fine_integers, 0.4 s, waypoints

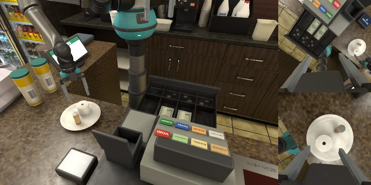R 157 -388 110, 20 3 -98, 17 -99 1, 80. L 333 -64 483, 0 0 -100, 0 -100 0, 80. Camera 831 -370 628, -70 32 -64, 43 90 -1
15714,-38780,11030,-31021,-2696,-3134,8000,33322,-6417,48264,31404,27,17,8000

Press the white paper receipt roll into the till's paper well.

16932,-38541,6257,-31083,-2708,-2961,8000,33342,-6437,48254,31407,26,12,8000
